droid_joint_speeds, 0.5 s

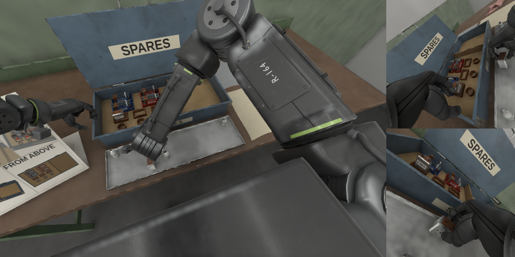R joints 107 -1 -129 120 56 -79 146, 408 7 46, 5 -1 -100, 96 -27 5, 20, tips 13 24 104, 20 56 105, 6 56 105, -8 34 50, -18 33 45. L joints 115 68 -123 121 84 -36 13, 484 206 153, 5 -5 -100, -74 67 -7, 28, tips 13 -19 104, 20 -59 105, 5 -59 105, -8 -34 55, -18 -33 50. Torso joints 685. Base. Head -20 58. Camera 118 -22 540, 50 -18 -85, -34 -94 0

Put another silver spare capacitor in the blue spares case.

[0.33, 0.05, 0.11, 0.12, 0.27, 0.08, -0.09, 0.94, 0.000, 0.000, 0.000, 0.000, 0.000, 0.000, 0.000, 0.000, 0.000, -0.002, 0.002, -0.003, 0.000, 0.002, -0.001, 0.00, 0.00, 0.00, 0.00, 0.01, 0.00, 0.00, 0.66, 0.000, 0.000, 0.000, 0.000, 0.000, 0.000, 0.000, 0.000, 0.000, 0.000, 0.000, 0.000, 0.000, 0.000, 0.000, -0.002, 0.000, 0.000, 0.000, 0.00, 0.00]
